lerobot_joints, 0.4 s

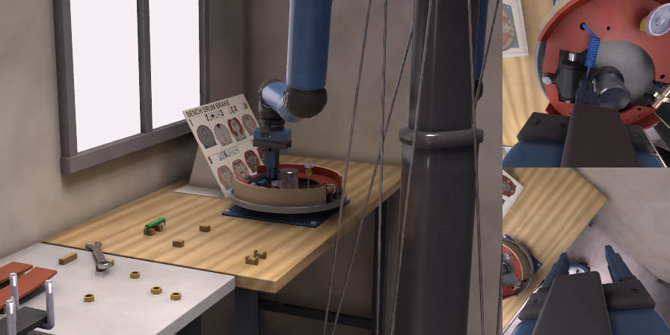R joints 31 -2 130 13 -105 -25, 427 -370 1092, 42 0 -91, 0 -100 0, 69. L joints -13 1 90 0 -91 -38, 433 138 877, 1 1 -100, -77 -64 -1, 1. Torso joints 830. Base. Camera -1552 1109 1412, 89 -40 -23, -42 -91 0
{"right_j1.pos": 31.4, "right_j2.pos": -2.5, "right_j3.pos": 130.1, "right_j4.pos": 13.2, "right_j5.pos": -105.4, "right_j6.pos": -25.3, "right_grip.pos": 74, "left_j1.pos": -12.6, "left_j2.pos": 0.7, "left_j3.pos": 90.4, "left_j4.pos": -0.4, "left_j5.pos": -90.7, "left_j6.pos": -37.5, "left_grip.pos": 1, "t1.pos": 830.0, "forward.pos": 0.0, "left.pos": 0.0, "turn_left.pos": 0.0}

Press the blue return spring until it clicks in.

{"right_j1.pos": 31.2, "right_j2.pos": -2.4, "right_j3.pos": 129.9, "right_j4.pos": 13.1, "right_j5.pos": -105.4, "right_j6.pos": -25.2, "right_grip.pos": 74, "left_j1.pos": -12.4, "left_j2.pos": 1.2, "left_j3.pos": 87.8, "left_j4.pos": -0.4, "left_j5.pos": -88.7, "left_j6.pos": -37.7, "left_grip.pos": 0, "t1.pos": 830.0, "forward.pos": 0.0, "left.pos": 0.0, "turn_left.pos": 0.0}
